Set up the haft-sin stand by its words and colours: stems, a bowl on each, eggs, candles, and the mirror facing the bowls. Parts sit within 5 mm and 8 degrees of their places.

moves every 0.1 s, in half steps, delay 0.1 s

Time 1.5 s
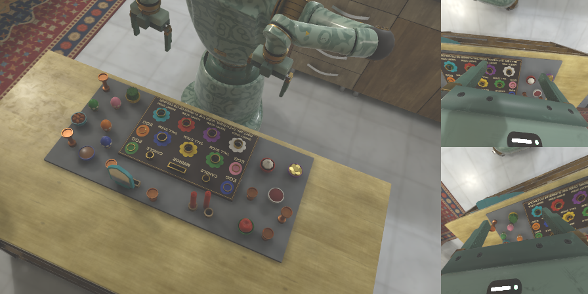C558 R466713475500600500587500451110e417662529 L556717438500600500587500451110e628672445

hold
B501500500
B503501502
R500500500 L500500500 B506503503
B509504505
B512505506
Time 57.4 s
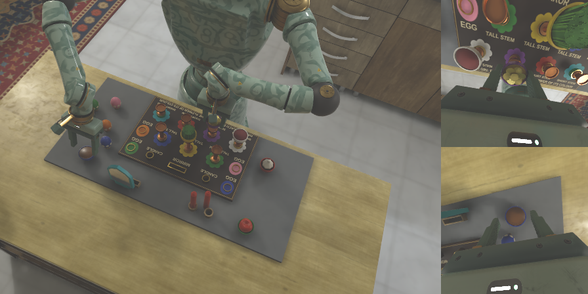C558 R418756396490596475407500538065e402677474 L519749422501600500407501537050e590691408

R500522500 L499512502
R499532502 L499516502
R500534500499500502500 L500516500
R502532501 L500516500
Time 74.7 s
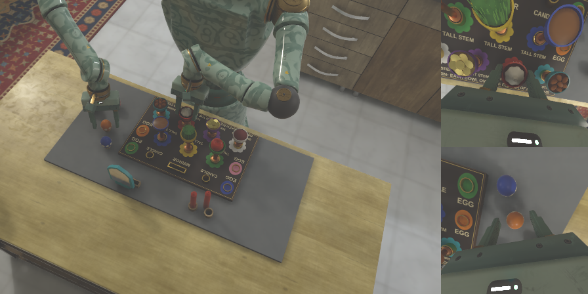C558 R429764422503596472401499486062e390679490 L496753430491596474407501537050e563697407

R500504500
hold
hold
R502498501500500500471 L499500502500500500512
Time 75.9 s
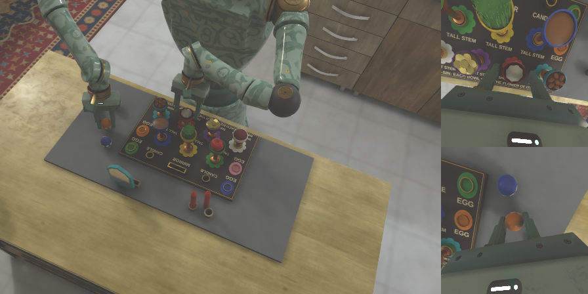C558 R430762423503596472401499486034e390677490 L496746429491596475408501538062e564690406

R543474500500484500500 L537428468500516500500e560464493
R551480497500478500500 L556446448498522499500e593486499
R552484500500474500500 L572468436497528501500e619506510
R547486500501472498500 L582482434497534501500e630520523
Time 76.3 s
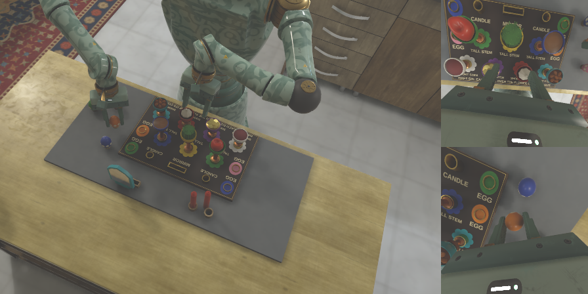C558 R438758422506596473403499474034e392675487 L504735422487596476413501549062e575686405

R545488501501472498500 L583492440500536500500
R546486499500474500500 L584494442498536499500
R545486501500474500500 L584496447498536499500
R546488502501474498500 L588496453497536501500
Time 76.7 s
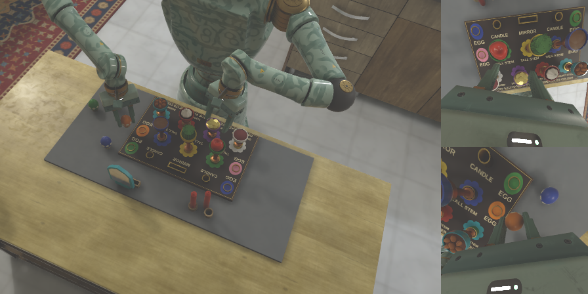C558 R449755422512596475412499453034e396673482 L524733407480596480431500572062e607690414

R546492502501476498500e518490478 L590496457497536501500
R543494500500480500500 L596494460498536499500
R531502501500486500500 L598494463500534500500
R520510501500490500500 L595498469500528500500
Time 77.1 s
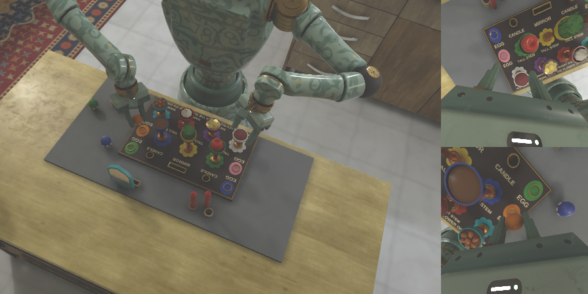C558 R458754422516596478420500441034e399672477 L544732399475596486451500587062e626688428

R511512501 L575508478498520499500
R504508502 L547516488498514499500
L523514494
hold
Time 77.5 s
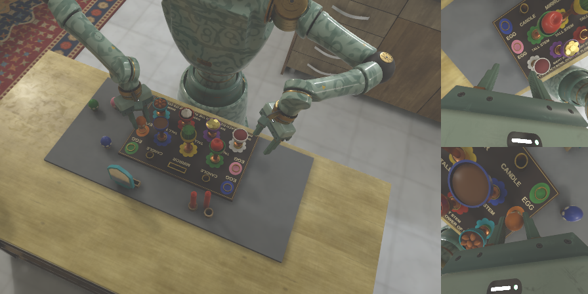C558 R459756422516596478421500439034e400673476 L555734395473596488461500592062e633686436

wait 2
R500500500
hold
R500506500
R501512498
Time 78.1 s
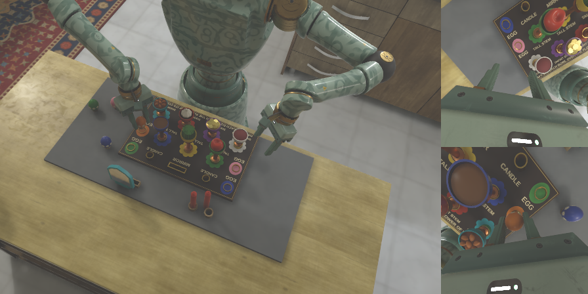C558 R459757422516596478421500439034e400674476 L555735395473596488461500592062e634686436

R501516498
R500516500
R499518502
R501518503
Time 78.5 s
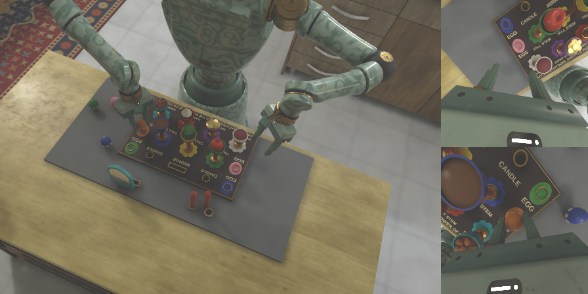C558 R459761421516596478421500439034e401676476 L555735395473596488461500592062e634686436

hold
R500504500
R500500500
hold
R499500502500500500516 L500500500500500500488
